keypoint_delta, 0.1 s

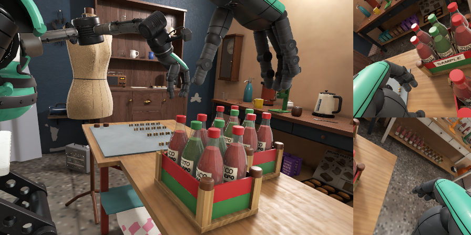R 88 8 333, -1 100 0, 97 1 24, 96, tips 15 -12 123, 21 106 124, 4 106 125, -13 107 122, -28 104 102. L 7 78 741, 2 100 2, -60 3 -80, 41, tips 15 -19 124, 23 -75 126, 7 -75 125, -10 -40 66, -21 -39 59. Base. Camera 368, 1 21 98, 100 -6 0

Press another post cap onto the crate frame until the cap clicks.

R500500500t500500500i500500500m500500500r500500500 L474512534499501494501501505t500503500i500497500m500498500r500500500l500500500 B500500500
